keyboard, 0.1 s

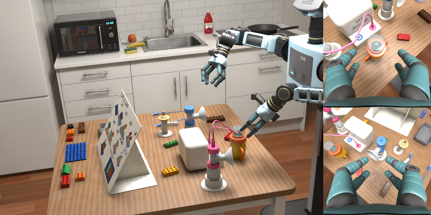R 187 619 1707, -45 77 -46, -72 0 69, 36, tips 18 -26 131, 19 26 131, -19 26 131, -19 -26 131. L 319 722 1421, -54 78 32, 51 0 86, 88, tips 19 52 131, 19 -52 131, -19 -52 131, -19 52 131. Base. Camera 880, -3 40 92, 100 6 0

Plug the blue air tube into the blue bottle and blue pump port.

L> a2 f3 w2 q2
